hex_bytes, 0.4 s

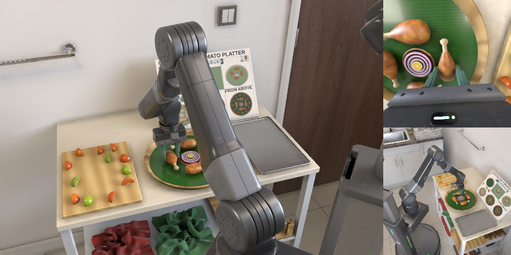R -87 834 1060, 0 100 0, -94 0 -35, 40. Base. Camera 866, -1 56 83, 100 1 0

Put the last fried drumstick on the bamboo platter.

8048008198068148007FE800800800
